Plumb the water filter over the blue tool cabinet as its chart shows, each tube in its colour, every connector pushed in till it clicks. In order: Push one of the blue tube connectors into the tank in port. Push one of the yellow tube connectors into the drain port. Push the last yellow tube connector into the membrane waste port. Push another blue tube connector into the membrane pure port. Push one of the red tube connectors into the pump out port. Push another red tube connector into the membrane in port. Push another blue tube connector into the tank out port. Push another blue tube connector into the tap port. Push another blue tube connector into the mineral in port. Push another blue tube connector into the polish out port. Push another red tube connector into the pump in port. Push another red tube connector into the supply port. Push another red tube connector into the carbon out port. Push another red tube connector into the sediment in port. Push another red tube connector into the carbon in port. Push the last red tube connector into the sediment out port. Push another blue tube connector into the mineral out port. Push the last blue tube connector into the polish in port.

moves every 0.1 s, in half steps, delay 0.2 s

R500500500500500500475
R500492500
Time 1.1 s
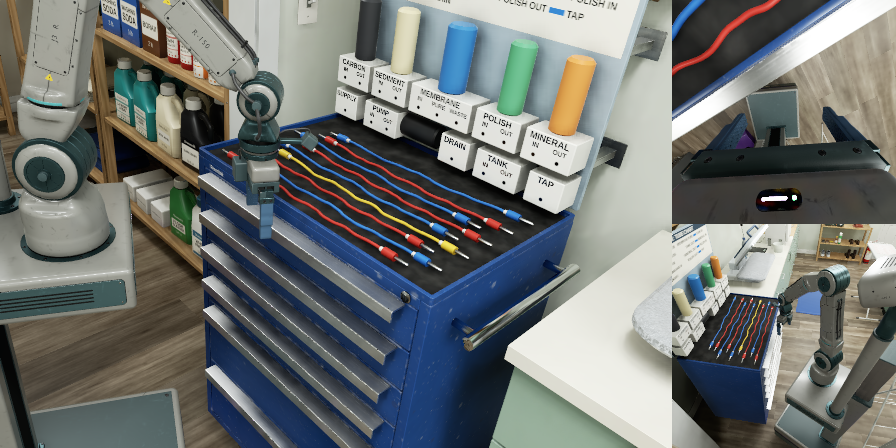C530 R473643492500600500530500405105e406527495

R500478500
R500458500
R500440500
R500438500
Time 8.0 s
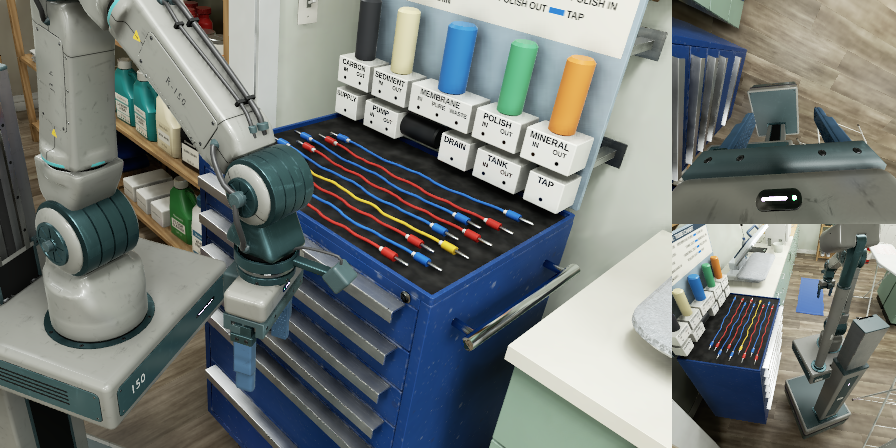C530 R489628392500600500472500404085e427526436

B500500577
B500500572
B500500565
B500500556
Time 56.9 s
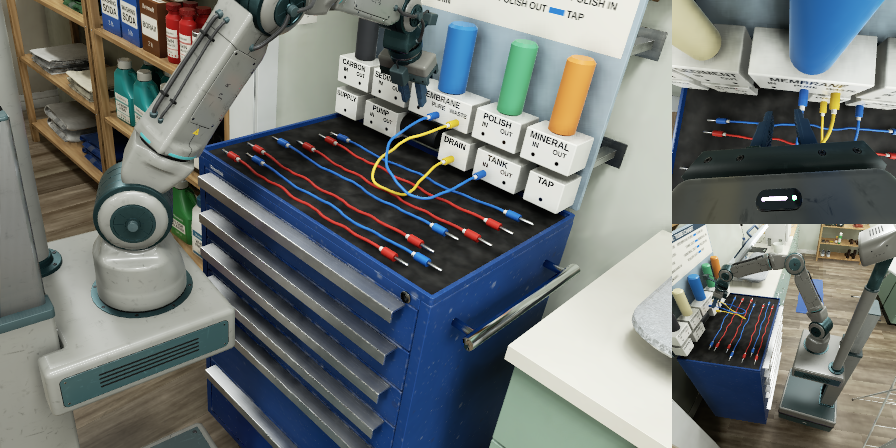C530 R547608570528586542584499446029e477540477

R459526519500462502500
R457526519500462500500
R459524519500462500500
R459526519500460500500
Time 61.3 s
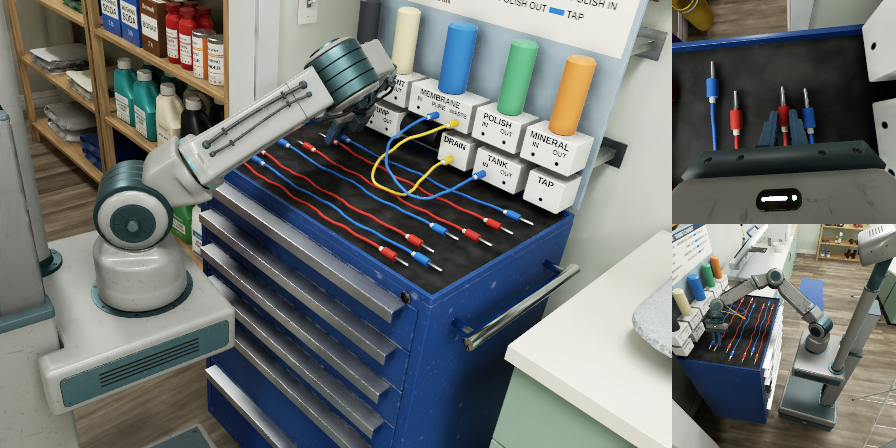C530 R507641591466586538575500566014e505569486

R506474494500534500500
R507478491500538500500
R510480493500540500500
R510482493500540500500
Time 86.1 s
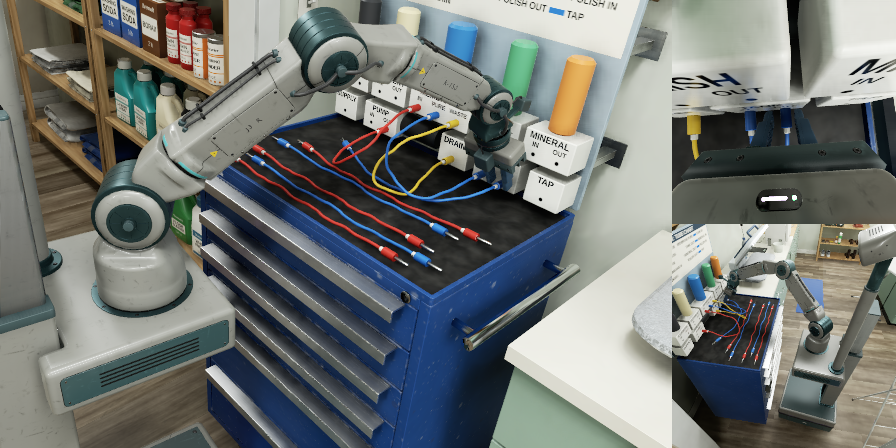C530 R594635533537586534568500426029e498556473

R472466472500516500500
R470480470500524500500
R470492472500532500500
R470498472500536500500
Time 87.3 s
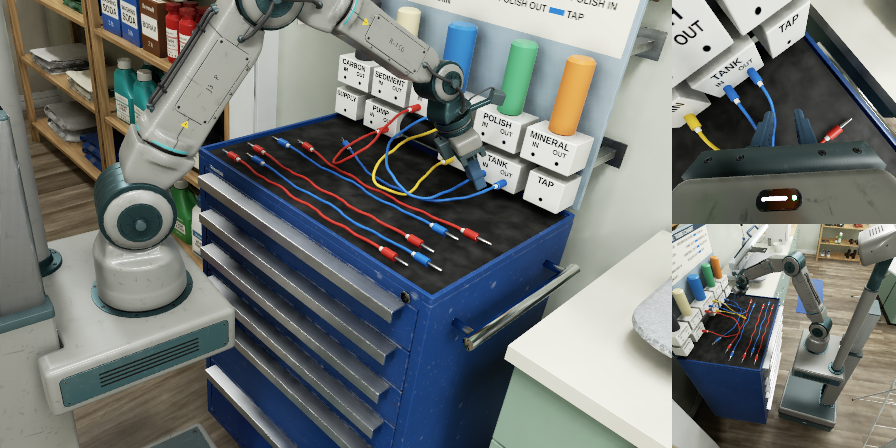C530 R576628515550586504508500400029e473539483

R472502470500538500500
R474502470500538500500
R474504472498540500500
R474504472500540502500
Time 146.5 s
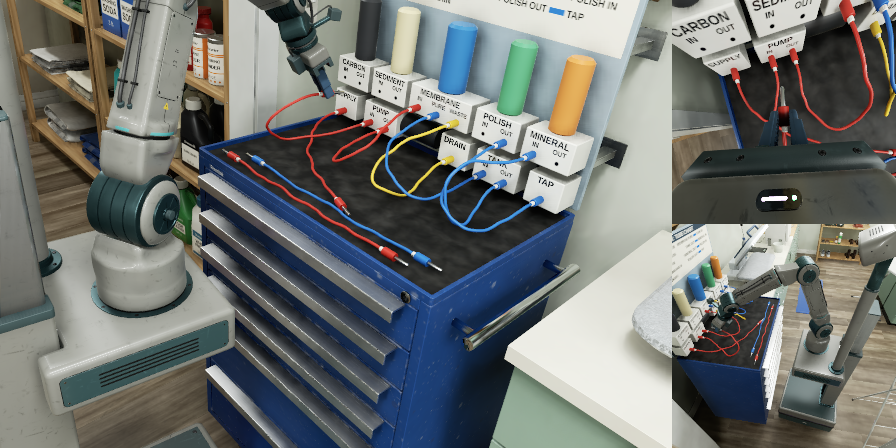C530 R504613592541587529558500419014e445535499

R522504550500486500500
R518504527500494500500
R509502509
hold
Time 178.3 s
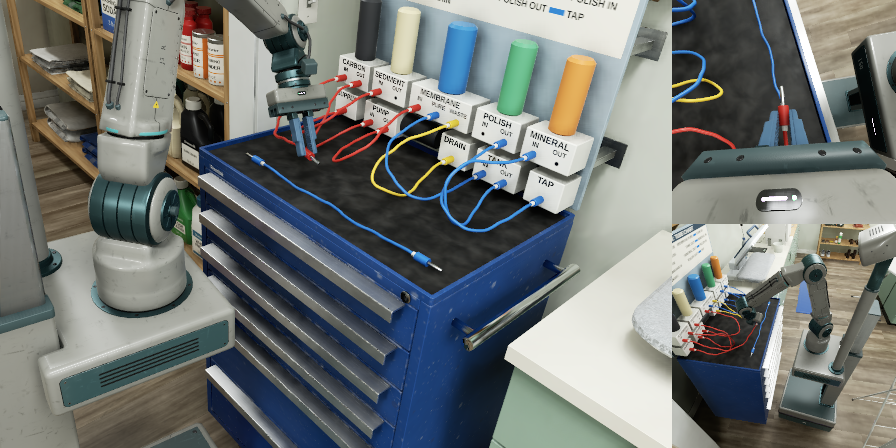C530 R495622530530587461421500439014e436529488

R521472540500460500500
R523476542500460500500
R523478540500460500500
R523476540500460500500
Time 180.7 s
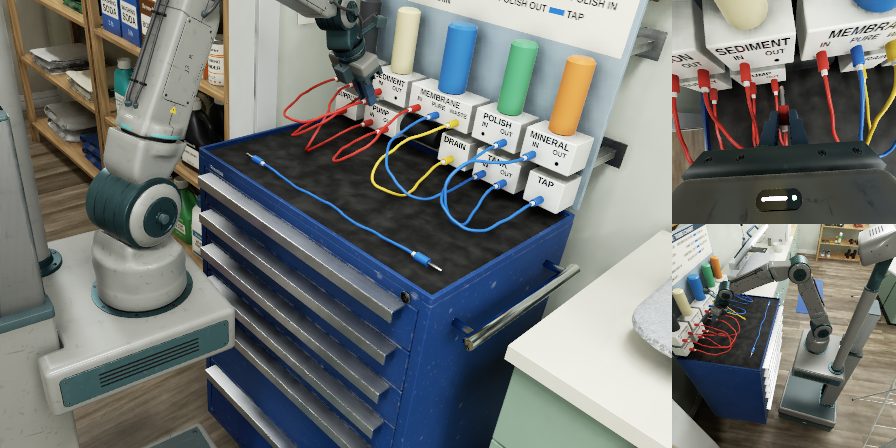C530 R528614581538586533566499425014e454535496

hold
hold
hold
R511498511502500500500
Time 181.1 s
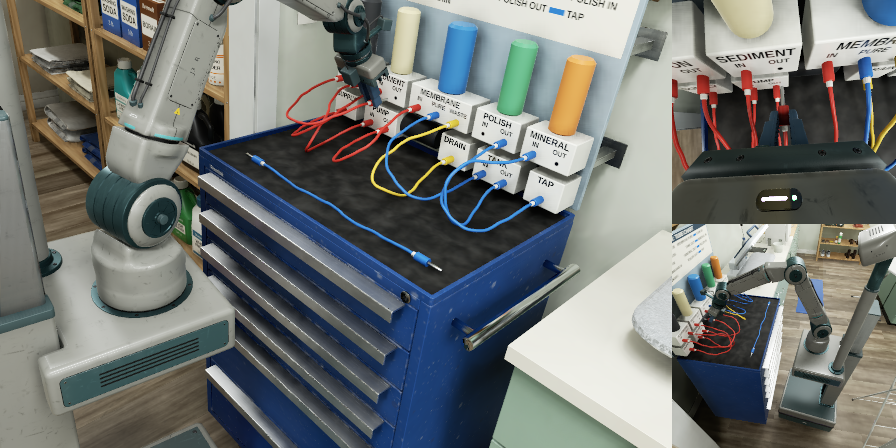C530 R529615582538586533566499425014e455536497

R522498520
R524502522
R519504517
R515506513
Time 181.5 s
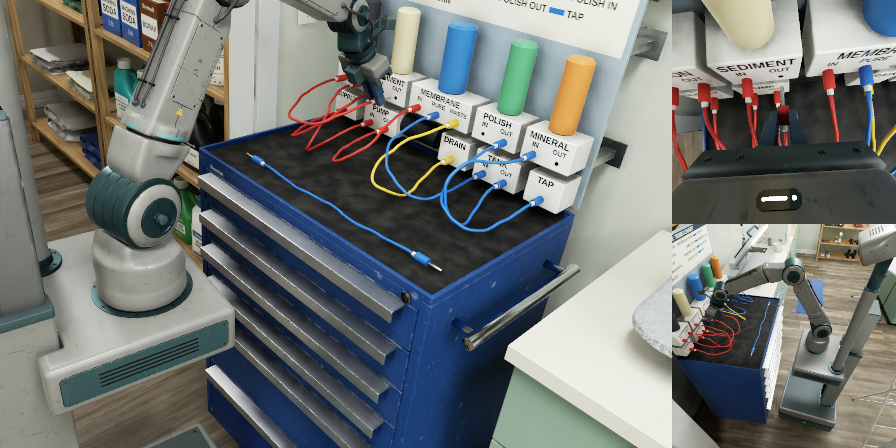C530 R533615586538586534566500425014e458538500

R517506515
R522504520
R530498530502498500500
R535498531
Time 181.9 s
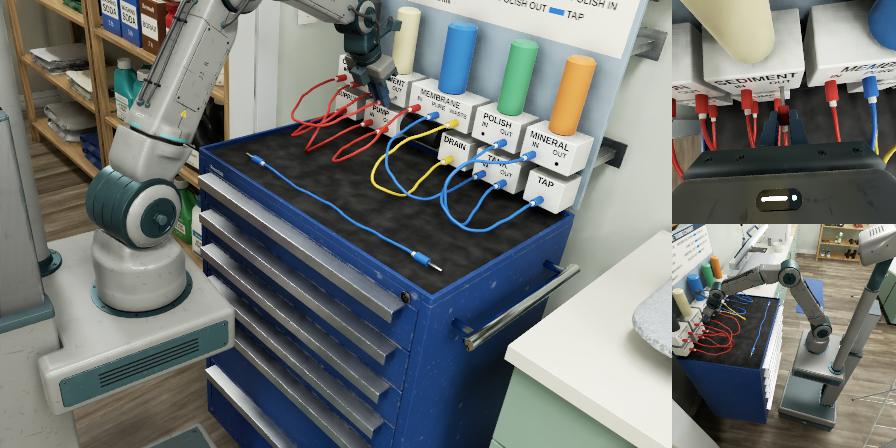C530 R537615589538586534566500425014e461541503

R532498530502500500500
R528498526
hold
R511498509
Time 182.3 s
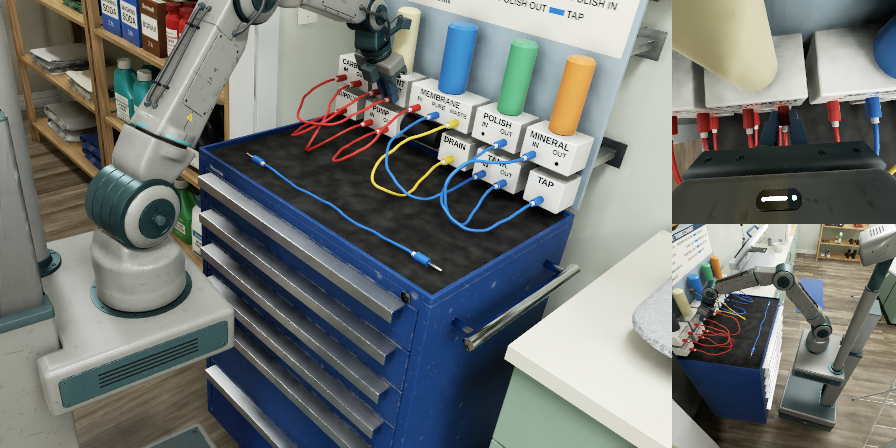C530 R540615592536587532567500425014e465545507

R506498506
R504498504
hold
hold
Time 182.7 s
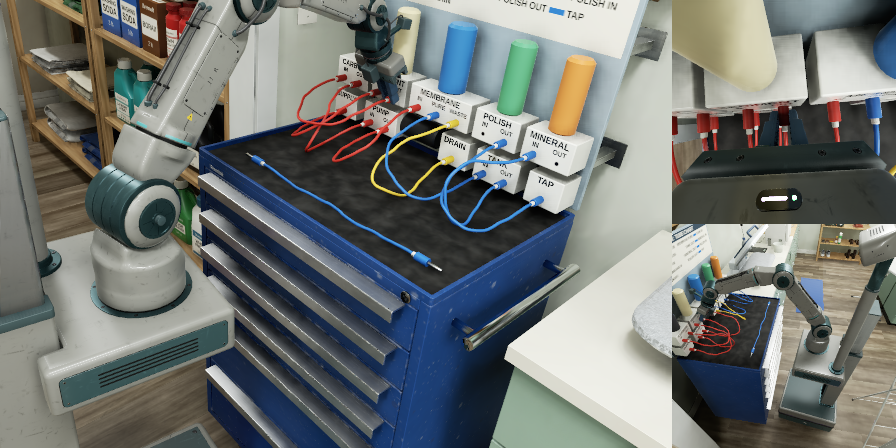C530 R540615592536587534567501426014e465544506

R502498502502500498515
R500498500
R496490496
R489480489
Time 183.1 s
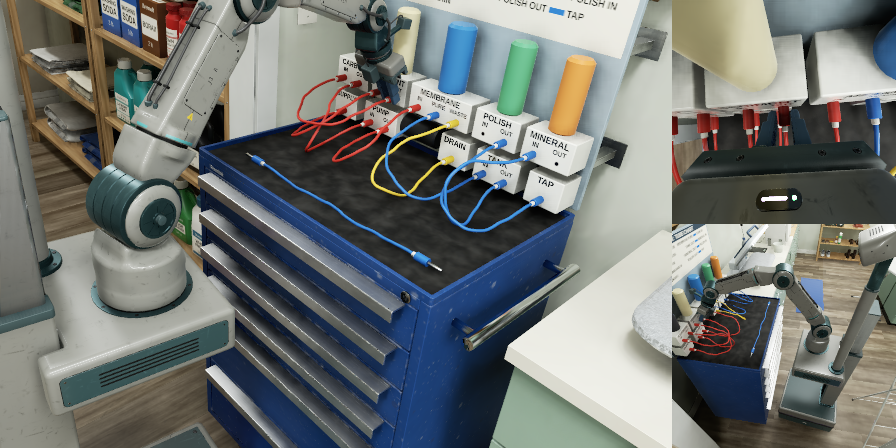C530 R540615592537587534567501426029e464544506

R486466477500504498500
R483460465500508500500
R486468443500514500500
R494480424500524500500
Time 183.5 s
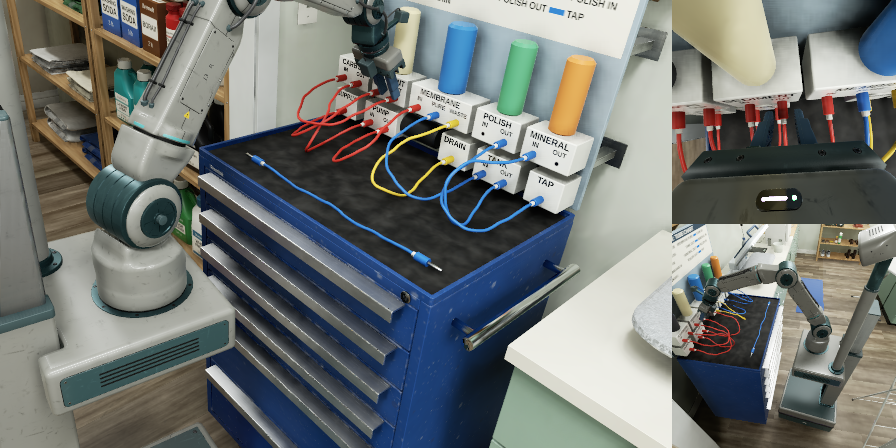C530 R537609588538586533565500424029e460540502

R501492408500532500500
R506500399500536500500
R508504395500538500500
R508506393498540500500
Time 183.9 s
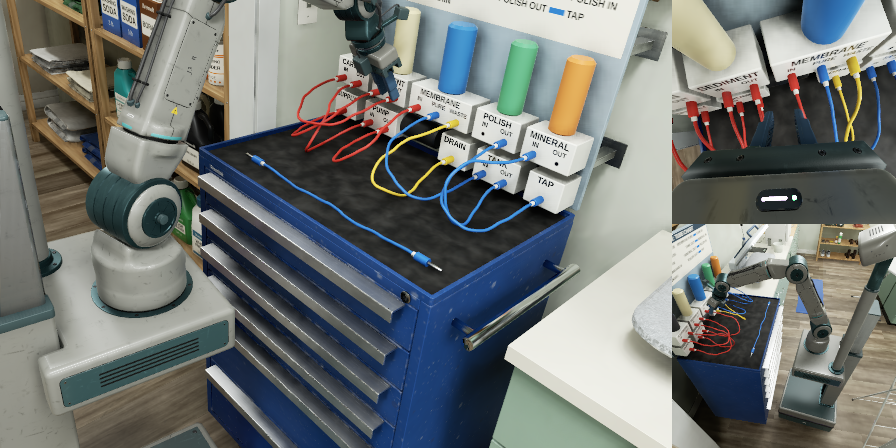C530 R537607567545586524545501411029e452534493

R508506395498538502500
R508504395498538502500
R510504393500540500500
R510506395500540500500
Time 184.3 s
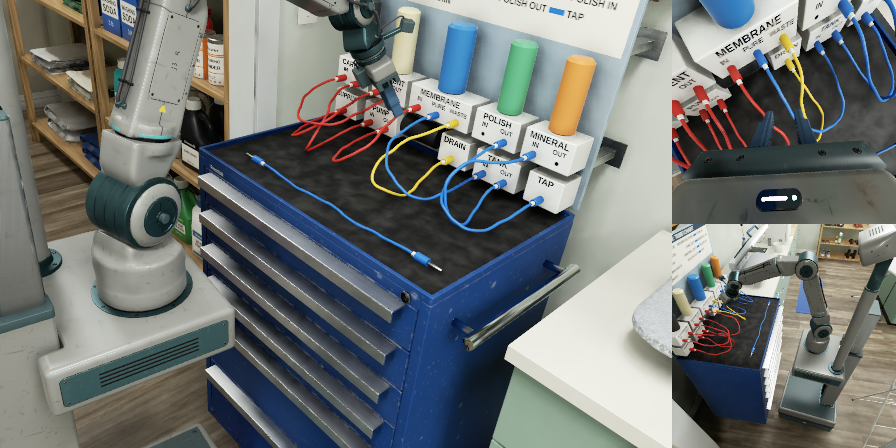C530 R538608548549586512522501402029e447530485

R510510395498538500500
R510514395498538500500
R510522399498538500500
R510530401500538500500
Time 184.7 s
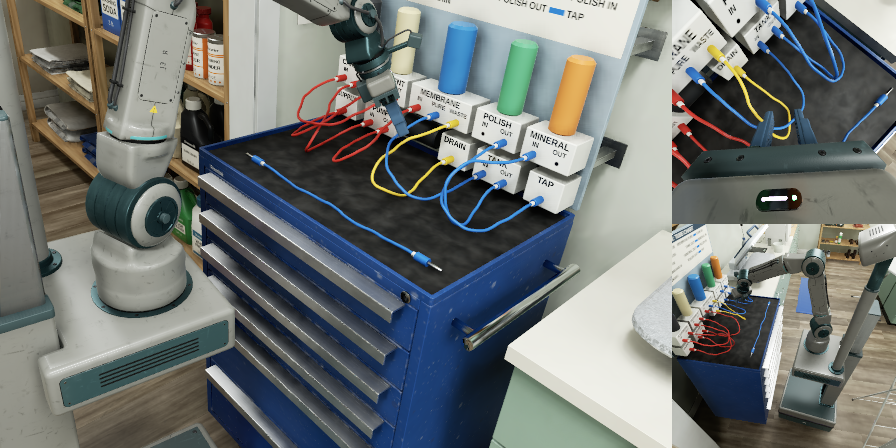C530 R540611523550586496490501401029e444528479

R512538401500538500500
R511540403500540500500
R511540403498540502500
R513542403500538502500
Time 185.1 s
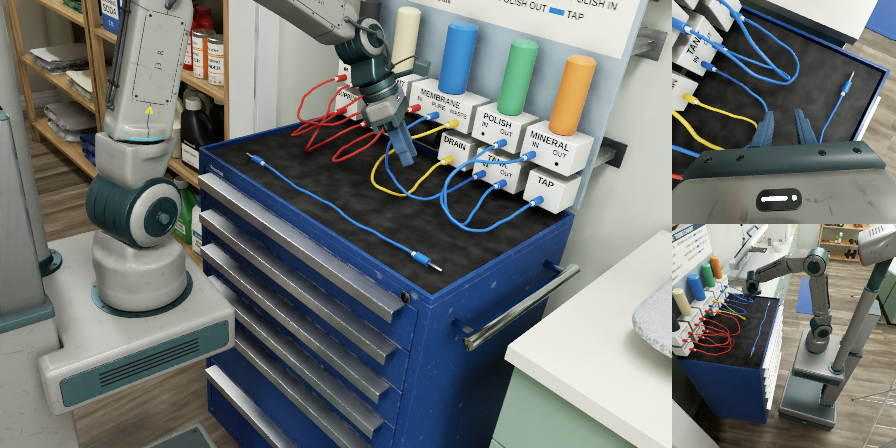C530 R542617505548586484466501406029e444528477

R512542401500538500500
R511540403500538500500
R511538409498536500500
R511536415498534500500
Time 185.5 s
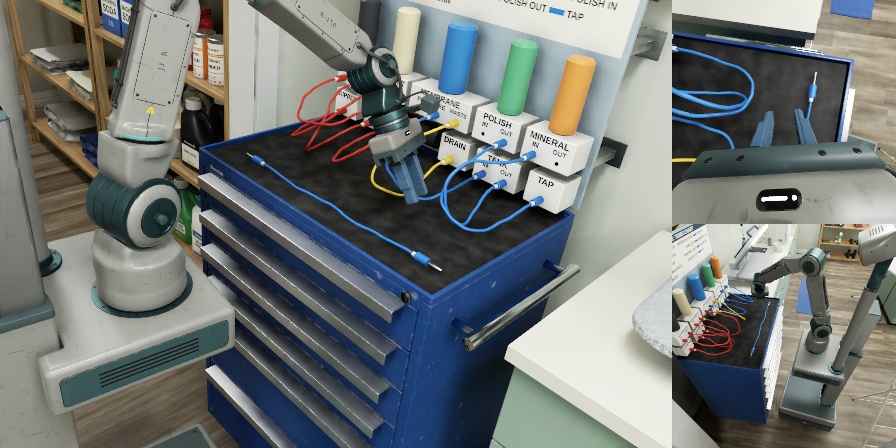C530 R545627482540587470439501421029e449529479

R509528435500526500500
R505518458500516500500
R502508480500508500500
R500502494
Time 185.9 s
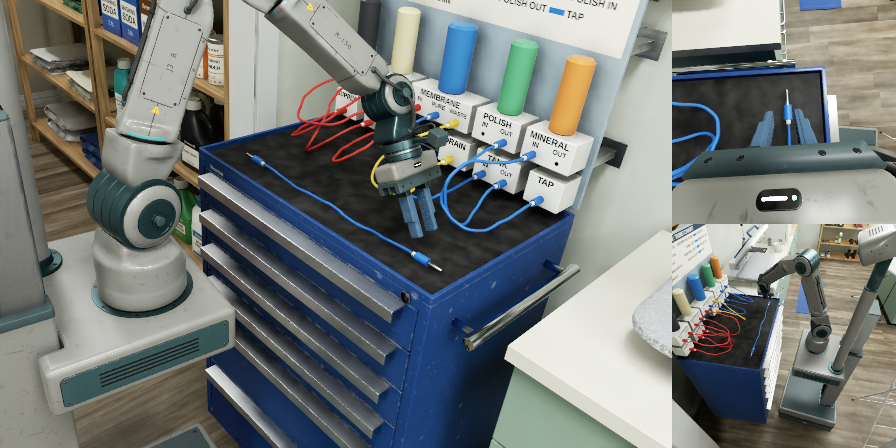C530 R546632470534587464427500432029e454531482

hold
hold
hold
hold
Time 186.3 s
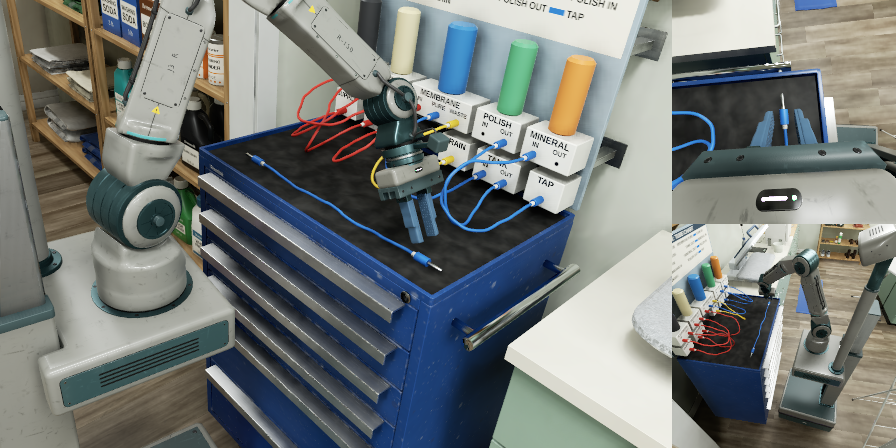C530 R546632469534587463426500433029e455531482

hold
R500500502
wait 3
R502510500
R502522500
R502536500
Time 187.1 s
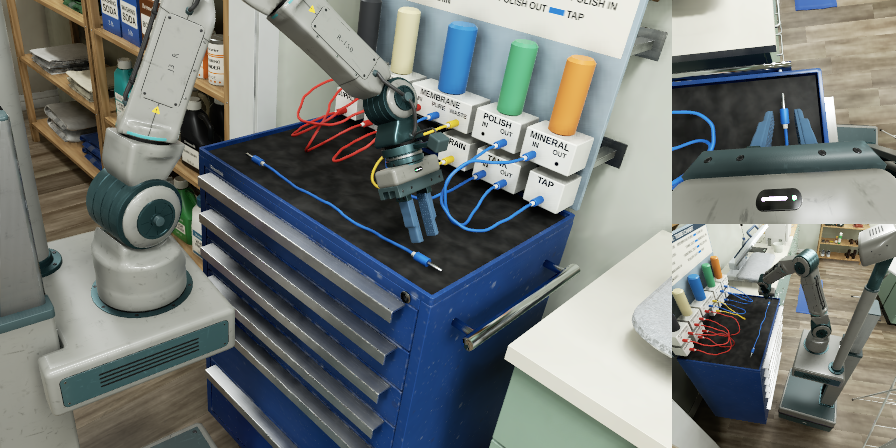C530 R546633469534587463426501433029e455531482

R502542500
R500540500
R500532500
R500520498500498500500
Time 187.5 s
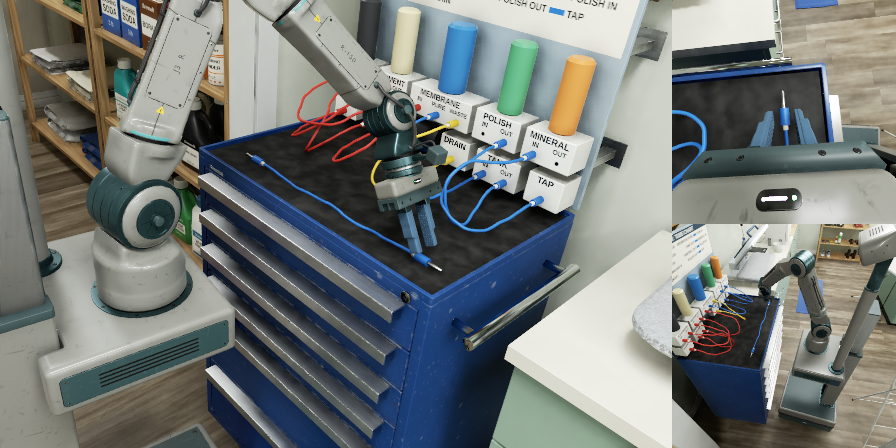C530 R547640469534587463426500433029e459534487

R500512498
R500506500
hold
hold
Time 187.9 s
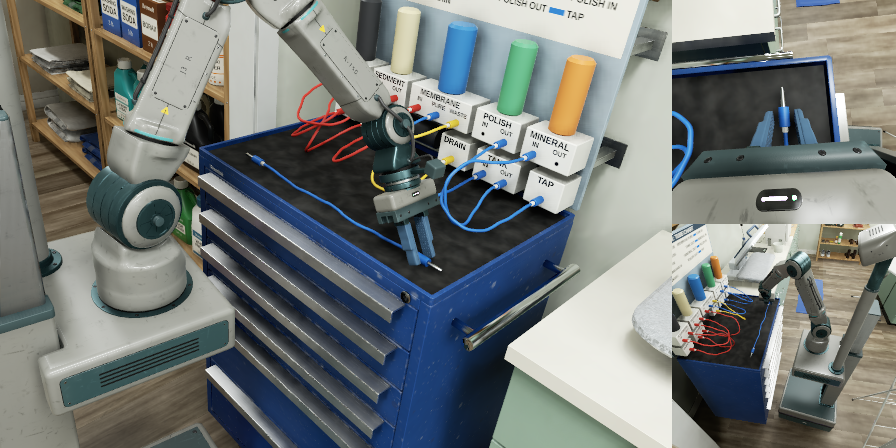C530 R547644469534587464427500432029e461535488

R500504500500500500471
hold
hold
hold
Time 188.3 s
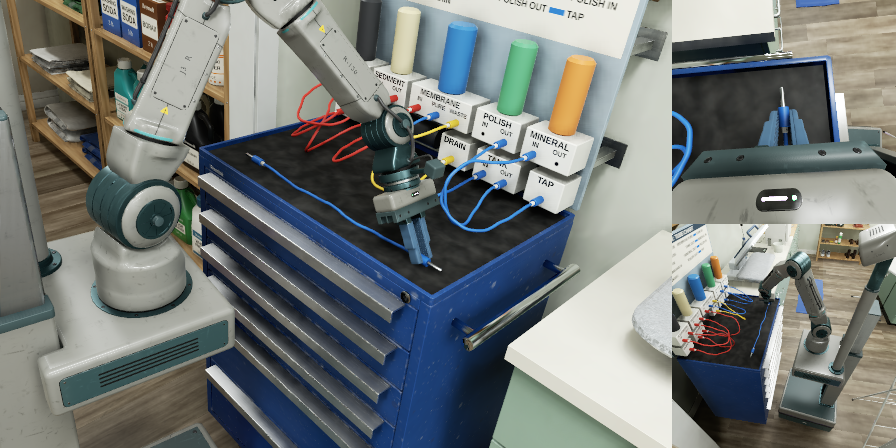C530 R547644469534586463427500432014e461535488

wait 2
R500494502
R502484502
R506466504500492500500
R511454507500484500500
R517444513500474500500
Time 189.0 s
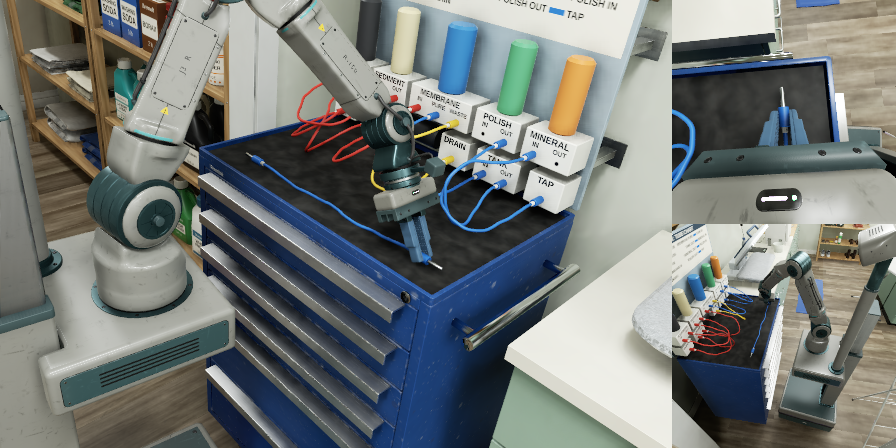C530 R547641470535587464428500431014e459534486

R523442516500468500500
R527440518500464500500
R529440518500462500500
R530440520500460500500
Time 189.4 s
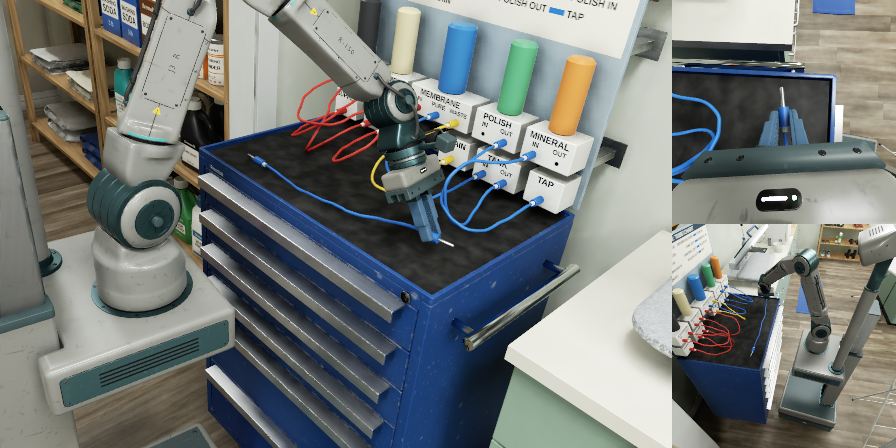C530 R551630472541587471442500419014e454530478

R530440520500460500500
R530442520500460500500
R532446522502460500500
R538456525502460500500
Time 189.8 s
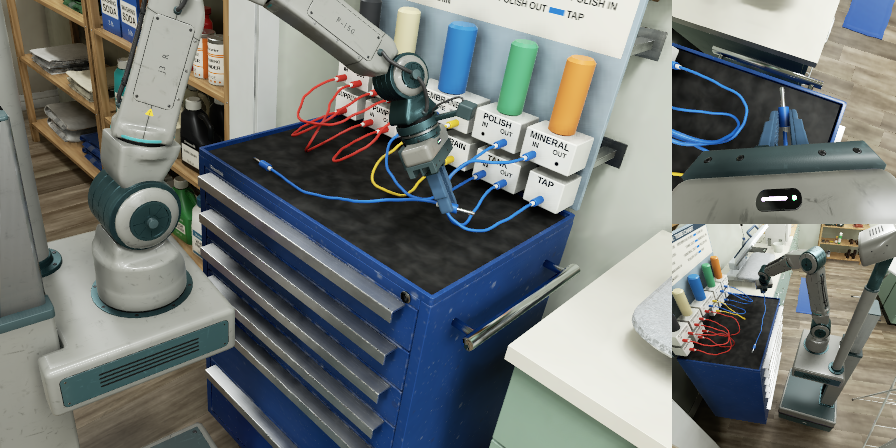C530 R557618477547587483467500405014e451528473

R544470529500460500500
R551484532500460500500
R555492536500460500500
R557496538500460500500
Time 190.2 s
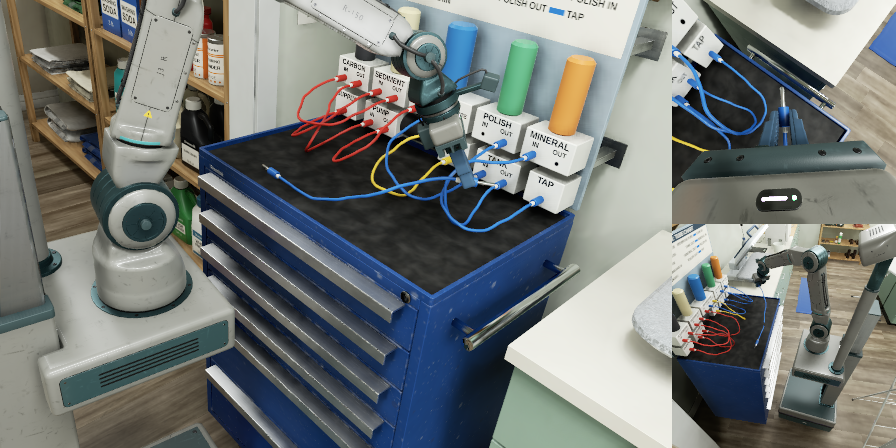C530 R565609482550587498495500400014e455529471

R557498538500460498500
R557498538500460498500
R557498538500462500500
R557500538502462500500
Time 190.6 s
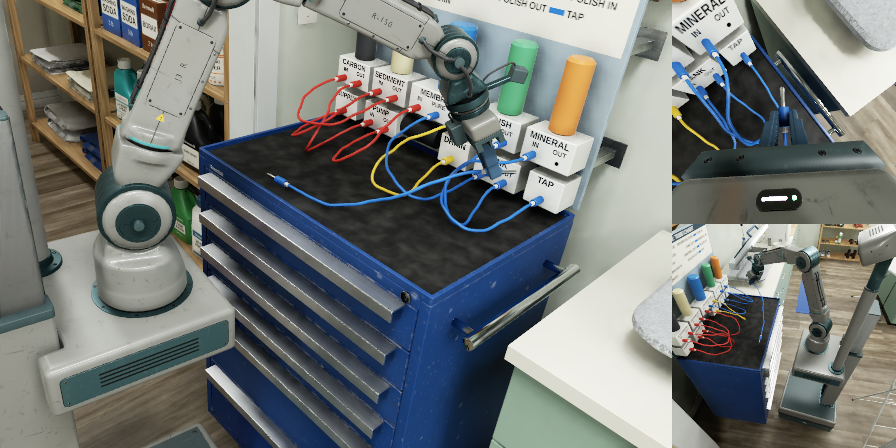C530 R577609490548587512524500403014e467534471

R557502538502460500500
R555508534500460498500
R551518532500462498500
R543526531502470500500
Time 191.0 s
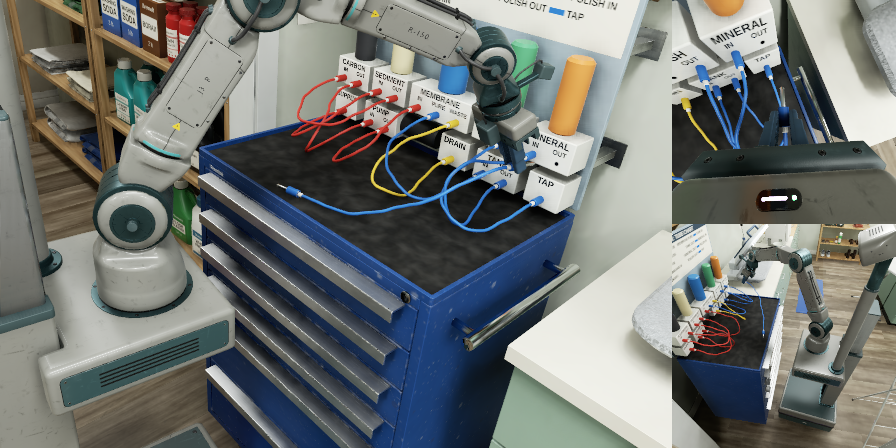C530 R590609497543587525550500414014e481541470

R536526527502478500500
R528518522500488500500
R517508515
R509502507
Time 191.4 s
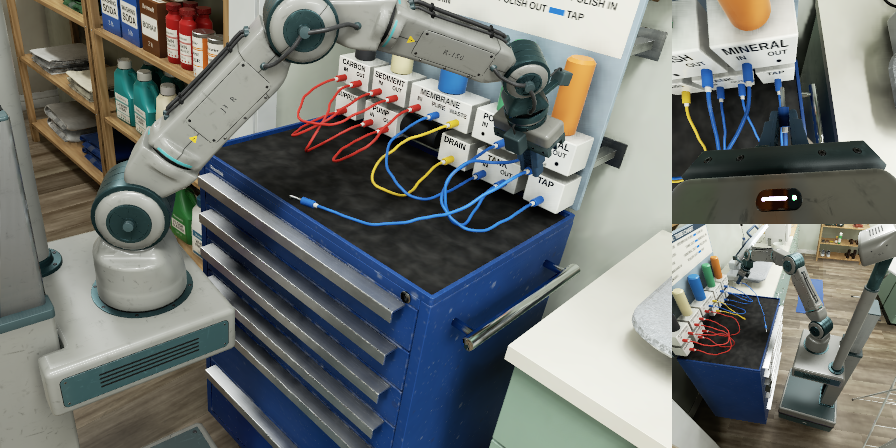C530 R599614504537587534567501426014e492549469

hold
hold
hold
hold
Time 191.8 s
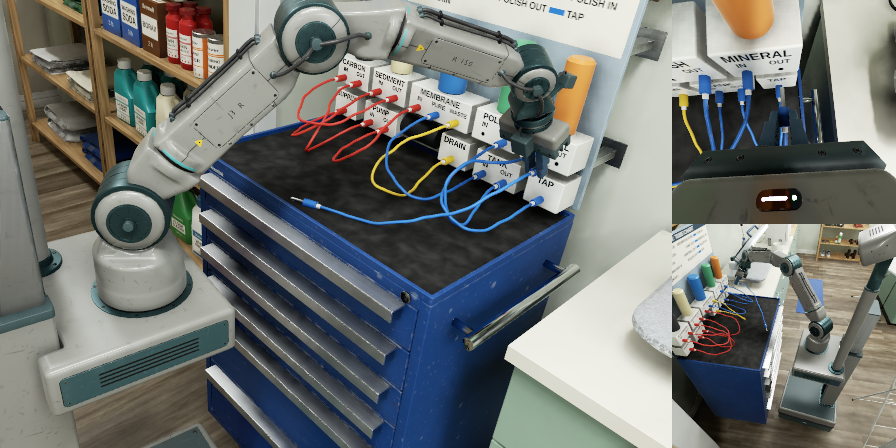C530 R600614505537587534567500426014e493551470

hold
R511500511500498500500
R522500520
R524504522
R519506519
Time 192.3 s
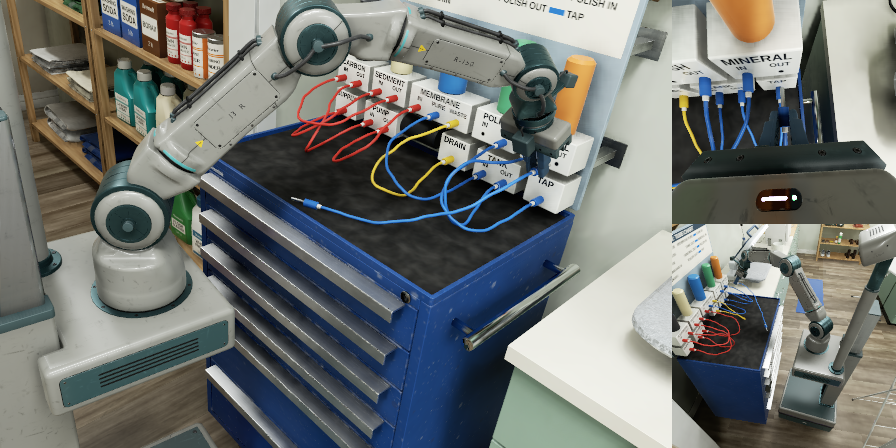C530 R602614507536587534568500426014e495553471

R515506515
R517506517500500498500
R524502520
R528498528
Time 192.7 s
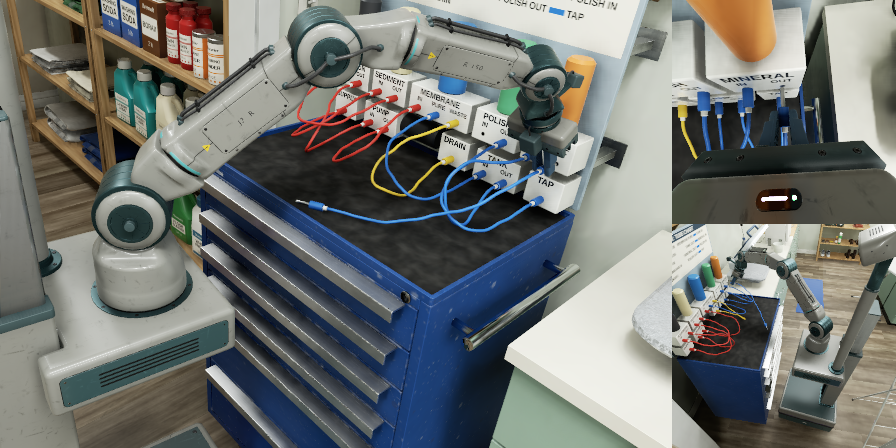C530 R606616510537587534568500426015e499557473

R530498530
R531498532
R526500528
hold
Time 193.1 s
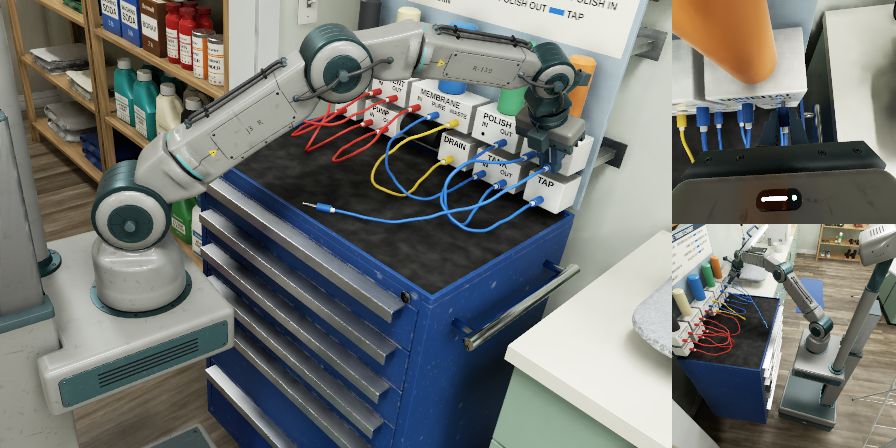C530 R611615515535588533568500426015e504565477

R509500509
R502500506
hold
R500498506
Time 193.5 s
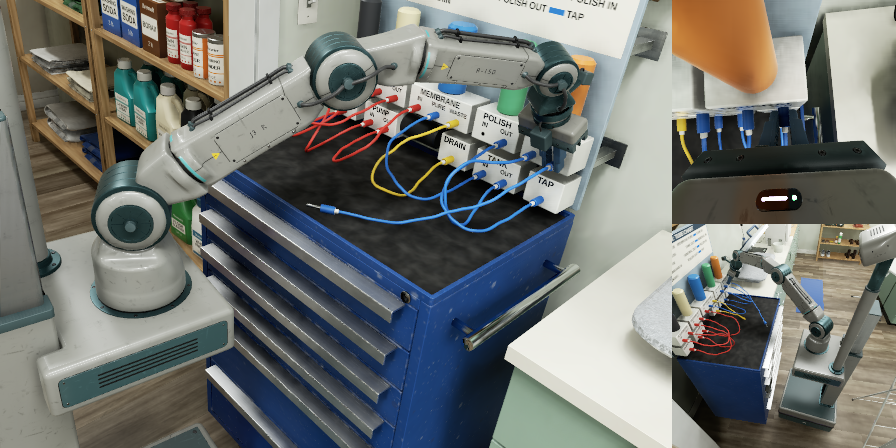C530 R611615515536587533568500426014e504565477

R502498506
hold
R502498506502500500515
R500498504
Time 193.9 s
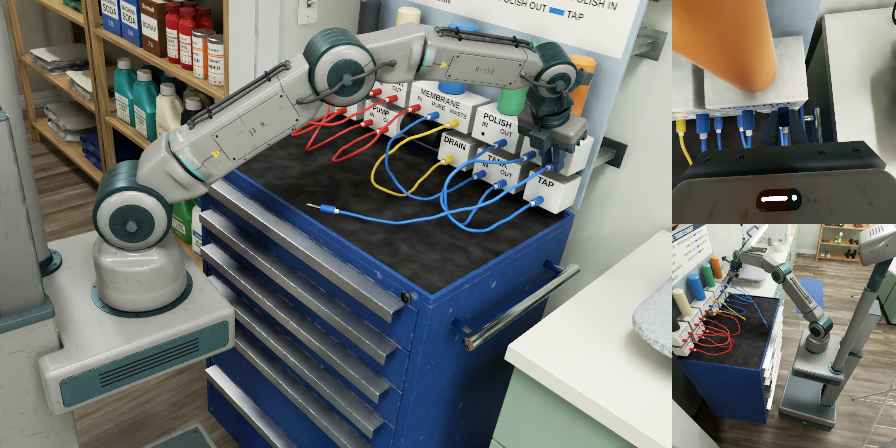C530 R611616515537587533567500426014e504564477

R500498502
R496490498
R489478493502498498500
R479464484502496498500
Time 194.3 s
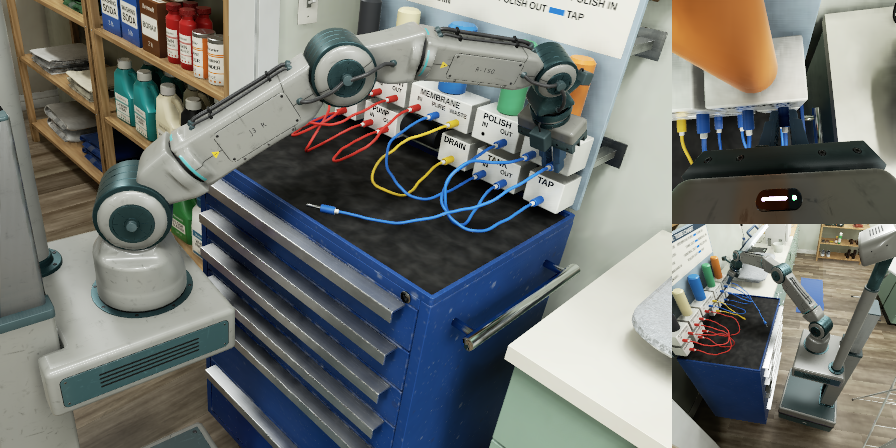C530 R611614515536587533568500426029e504564477

R466458479500492500500
R453466484500482500500
R441480487500472500500
R433492489500466500500
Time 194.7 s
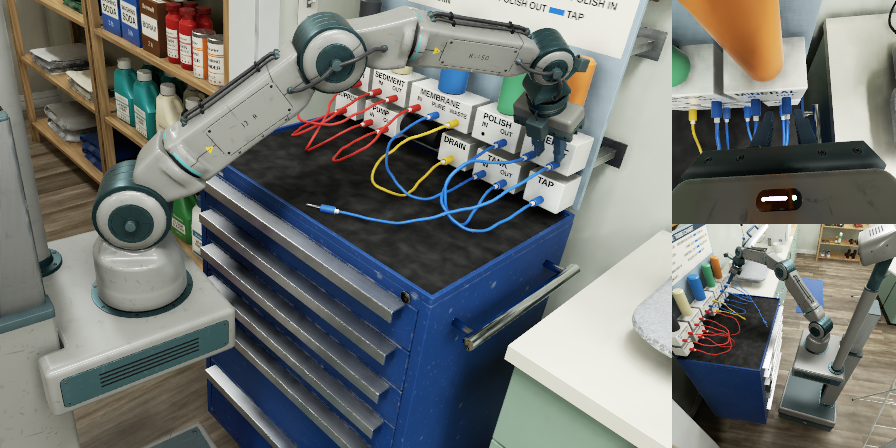C530 R603607512534586537574500433029e498556473

R429498491500462500500
R429502493500458502500
R429504493500458502500
R431504493500460502500
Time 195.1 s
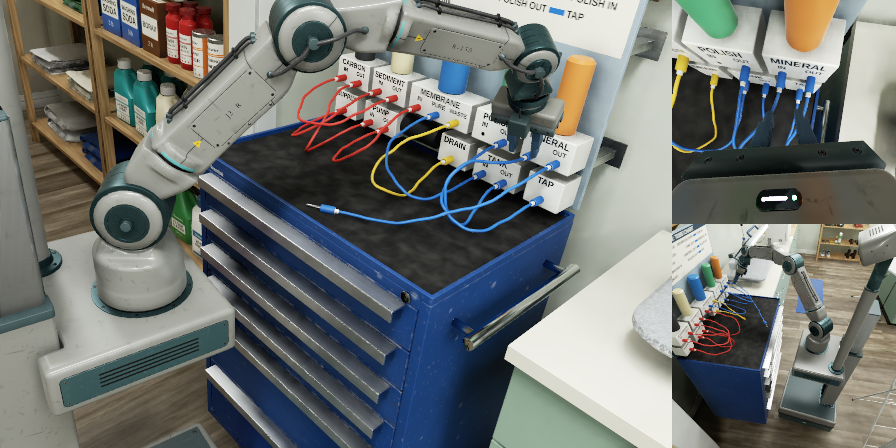C530 R588607510522587545590500456029e490548466

R429502493500460500500
R429504493500458500500
R429504495500458500500
R429504495500460502500
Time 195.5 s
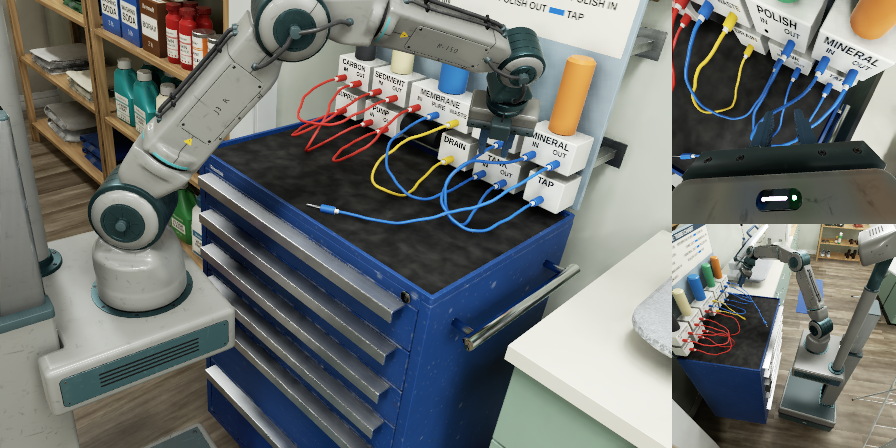C530 R575608508510586549598499481029e484543461

R430504497500460502500
R431508495500460500500
R431512495500458500500
R434518497498458500500
